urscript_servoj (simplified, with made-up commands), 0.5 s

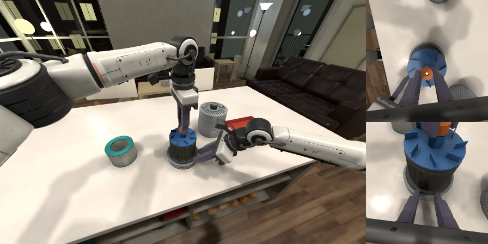R joints 68 57 -78 119 -105 51 2, 471 -102 41, 32 53 -78, 85 -52 0, 36. L joints 104 -1 -91 60 -77 95 166, 508 -40 167, 0 0 -100, 97 24 0, 28. Torso joints 372. Base. Head -5 38. Camera 156 -8 474, 78 -7 -62, -9 -100 0
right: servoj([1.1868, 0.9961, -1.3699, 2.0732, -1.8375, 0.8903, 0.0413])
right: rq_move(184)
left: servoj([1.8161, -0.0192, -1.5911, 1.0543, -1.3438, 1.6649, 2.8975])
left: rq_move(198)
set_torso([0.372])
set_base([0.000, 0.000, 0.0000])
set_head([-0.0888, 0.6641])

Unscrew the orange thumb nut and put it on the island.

left: servoj([1.8159, -0.0197, -1.5908, 1.0537, -1.3466, 1.6687, 2.8572])
left: rq_move(179)
set_base([0.000, 0.000, -0.0001])
